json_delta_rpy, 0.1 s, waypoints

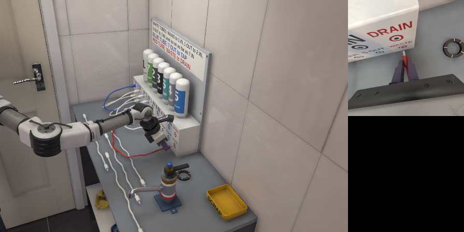R 884 -226 53, 46 0 -89, 0 -100 0, 12. Base. Camera 421 -1169 856, 40 75 -52, 90 -44 5

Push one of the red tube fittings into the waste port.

{"arm": {"position": {"x": 9.2, "y": -0.5, "z": 0.0}, "rotation": {"roll": 0.0, "pitch": 0.1, "yaw": -0.1}, "grip": 0.00}, "base": {"forward": 0.7, "left": 0.0, "turn_left": 0.0}}
